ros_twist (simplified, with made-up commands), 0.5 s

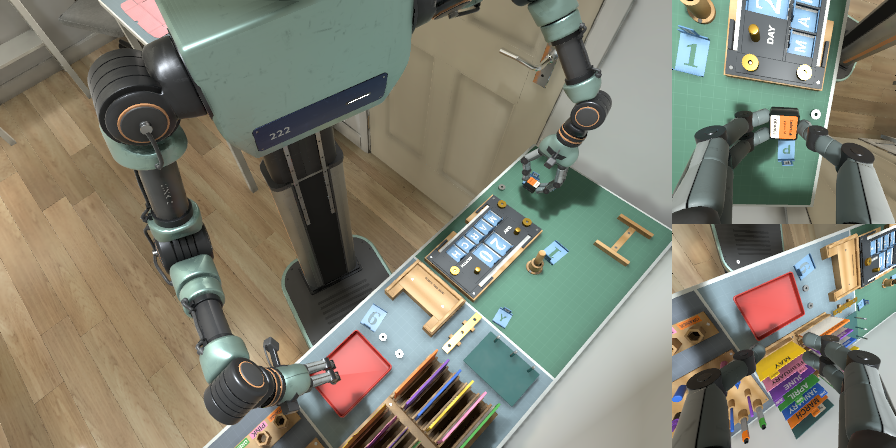R 409 -195 211, -1 43 -90, 8 90 43, 41, tips 0 -29 145, 12 28 147, -12 28 147. L 197 524 92, 0 -29 -96, -93 -35 11, 27, tips 0 22 145, 12 -22 146, -12 -22 147. Base. Camera 591 -153 1069, -48 15 -87, 45 89 -10

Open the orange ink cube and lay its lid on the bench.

right_twist: {linear: {x: 0.039, y: 0.112, z: 0.010}, angular: {x: 0.60, y: 0.06, z: -0.09}}
right_gripper: {position: 0.041}
right_thumb: {thumb_x: 0.000, thumb_y: 0.000, thumb_z: 0.000}
right_index: {index_x: 0.000, index_y: 0.000, index_z: 0.000}
right_middle: {middle_x: 0.000, middle_y: 0.000, middle_z: 0.000}
left_twist: {linear: {x: 0.128, y: -0.203, z: 0.061}, angular: {x: -0.56, y: -0.03, z: -0.03}}
left_gripper: {position: 0.012}
left_thumb: {thumb_x: 0.000, thumb_y: 0.000, thumb_z: 0.000}
left_index: {index_x: 0.000, index_y: 0.000, index_z: 0.000}
left_middle: {middle_x: 0.000, middle_y: 0.000, middle_z: 0.000}
cmd_vel: {linear: {x: 0.000, y: 0.000}, angular: {z: 0.000}}
